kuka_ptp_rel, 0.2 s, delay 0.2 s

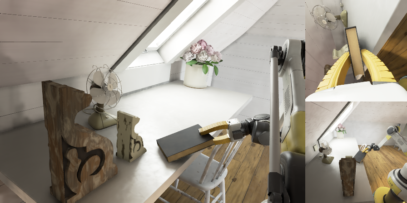R joints 80 62 148 70 107 -12, 355 -487 73, 83 44 -33, -24 -25 -94, 30. Torso joints 21. Camera 125 373 502, 46 -83 -32, -86 -51 8

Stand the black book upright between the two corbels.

PTP_REL {A1 -0.28, A2 -1.59, A3 -0.04, A4 -0.78, A5 -0.24, A6 -0.94}
GRIP(4.7)
